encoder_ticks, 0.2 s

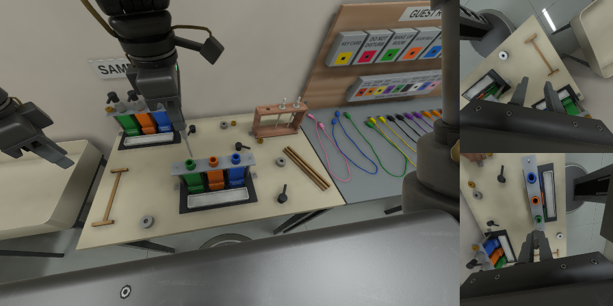R joints 138 -6 -96 97 -70 46 105, 376 60 1093, 0 0 -100, -100 -7 0, 11. L joints 149 49 -121 135 -76 36 121, 364 327 1037, 0 0 -100, 76 65 0, 33. Torso joints 629. Base. Camera 122 -10 1315, 58 -9 -81, -15 -99 0
3620,1979,955,3157,1252,2568,3247,11,3739,2609,672,3588,1179,2463,3425,33,629,0,0,2048

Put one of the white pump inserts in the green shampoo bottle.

3609,1967,966,3162,1258,2555,3271,9,3739,2608,672,3587,1180,2463,3425,33,629,0,0,2048
